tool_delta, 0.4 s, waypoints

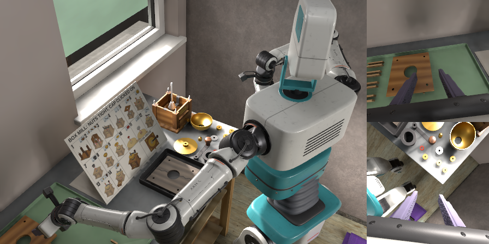R 310 1047 1276, 0 100 0, 0 0 100, 62. L -469 1140 801, -57 74 35, 52 -1 86, 64. Base. Camera 1215, 0 65 76, 100 0 0

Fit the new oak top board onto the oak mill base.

R500500500 L505487509501500501500 B500500500
